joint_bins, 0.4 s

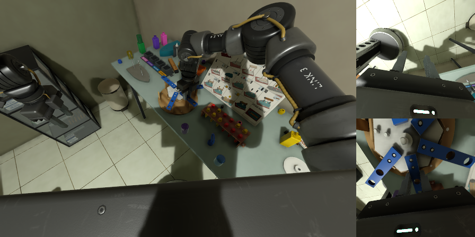R joints 98 2 -123 69 -62 19 -57, 604 -87 909, 0 0 -100, 59 -81 0, 23. L joints 126 60 -125 126 -77 12 64, 409 400 1033, 0 -1 -100, 100 3 0, 44. Torso joints 765. Base. Camera 119 -5 1447, 54 -4 -84, -7 -100 0

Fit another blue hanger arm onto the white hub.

128 128 128 128 128 128 128 102 128 128 128 128 128 128 128 102 128 128 128 128
